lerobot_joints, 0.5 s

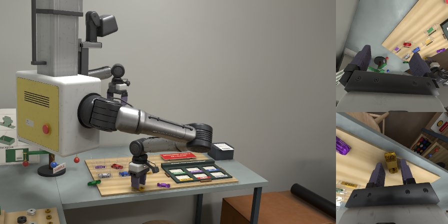R joints 74 36 -112 124 61 -73 -3, 346 -127 801, 0 -1 -100, -99 -14 0, 40. L joints 86 43 -72 87 87 -105 44, 585 272 1085, 0 0 -100, 0 -100 0, 94. Torso joints 328. Base. Camera -846 -1172 1493, 78 59 -22, 61 -79 7
{"right_j1.pos": 74.2, "right_j2.pos": 36.3, "right_j3.pos": -112.2, "right_j4.pos": 123.8, "right_j5.pos": 60.6, "right_j6.pos": -72.7, "right_j7.pos": -3.1, "right_grip.pos": 42, "left_j1.pos": 86.4, "left_j2.pos": 42.7, "left_j3.pos": -72.5, "left_j4.pos": 87.2, "left_j5.pos": 86.5, "left_j6.pos": -104.9, "left_j7.pos": 43.6, "left_grip.pos": 100, "t1.pos": 327.6, "forward.pos": 0.0, "left.pos": 0.0, "turn_left.pos": 0.0}

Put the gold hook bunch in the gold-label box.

{"right_j1.pos": 73.3, "right_j2.pos": 36.0, "right_j3.pos": -112.5, "right_j4.pos": 122.8, "right_j5.pos": 59.6, "right_j6.pos": -72.0, "right_j7.pos": -3.3, "right_grip.pos": 22, "left_j1.pos": 86.4, "left_j2.pos": 42.7, "left_j3.pos": -72.5, "left_j4.pos": 87.2, "left_j5.pos": 86.5, "left_j6.pos": -104.9, "left_j7.pos": 43.6, "left_grip.pos": 100, "t1.pos": 327.6, "forward.pos": 0.0, "left.pos": 0.1, "turn_left.pos": 0.0}
